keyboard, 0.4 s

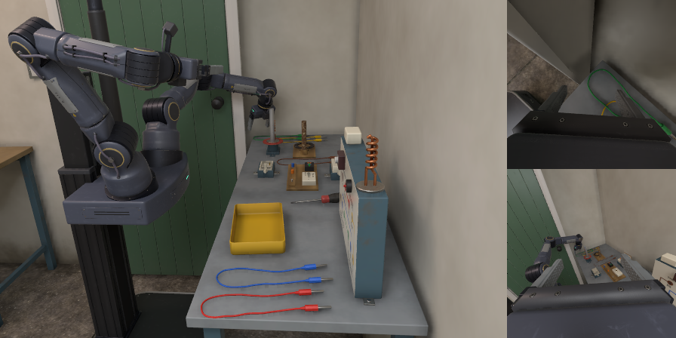R -149 139 1134, 43 13 89, 89 12 -44, 110. L -3 548 2022, -25 88 40, 86 1 52, 92. Base. Camera 625, -2 36 93, 100 5 0

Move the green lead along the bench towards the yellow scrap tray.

L> a14 f18 w6 i3 q4 j2 x56
